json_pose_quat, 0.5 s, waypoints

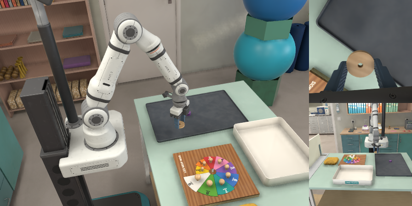R 455 40 99, 0 1 -100, 70 71 1, 47. Base. Camera 199 -983 1005, 10 80 -59, 98 -18 -6
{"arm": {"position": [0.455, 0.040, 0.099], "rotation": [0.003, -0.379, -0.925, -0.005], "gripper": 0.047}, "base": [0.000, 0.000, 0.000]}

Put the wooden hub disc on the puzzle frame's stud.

{"arm": {"position": [0.508, -0.141, 0.098], "rotation": [0.001, -0.396, -0.918, -0.003], "gripper": 0.037}}
